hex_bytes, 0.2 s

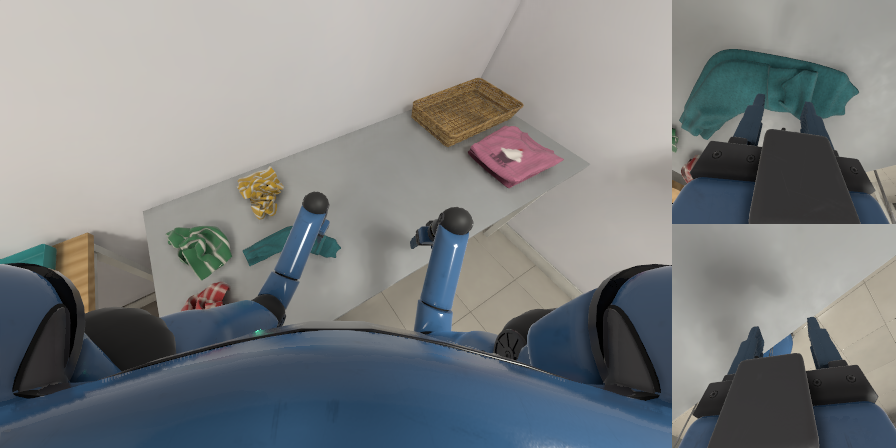R 302 707 327, 0 98 18, 100 0 0, 60. L -87 756 386, -14 99 6, 90 15 -40, 50. Base. Head 0 60. Camera 1626, 0 87 50, 100 0 0

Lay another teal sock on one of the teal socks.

8008008008008008005B68048607F57EE80C7FEA9E800800800800800
